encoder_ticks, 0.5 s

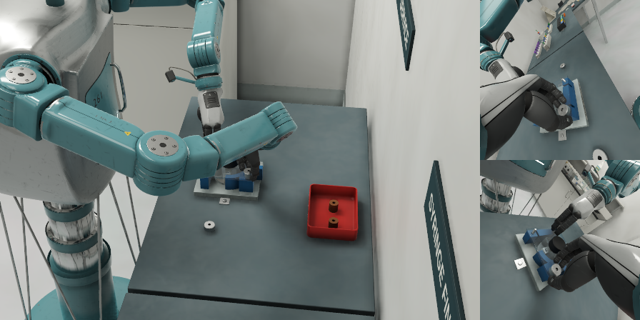R joints 82 22 -86 73 114 -72 -74, 473 -43 72, 0 0 -100, -47 88 0, 28, tips 15 26 124, 24 68 125, 7 68 125. L joints 85 41 -98 126 59 -49 26, 367 46 71, -1 1 -100, -40 92 1, 28, tips 15 -26 124, 24 -68 125, 7 -68 125. Torso joints 343. Base. Camera 600 -1296 1062, -9 79 -61, 99 12 0
2984,2297,1066,2877,3345,1227,1204,28,15,26,124,24,68,125,7,68,125,3011,2519,929,3480,2721,1496,2344,28,15,-26,124,24,-68,125,7,-68,125,343,0,0,2048

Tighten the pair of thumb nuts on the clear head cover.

3018,2031,1024,2489,3324,847,602,28,15,26,124,24,68,125,7,68,125,2874,2376,1014,3567,2388,979,3033,28,15,-25,124,24,-69,125,7,-68,125,343,0,0,2048
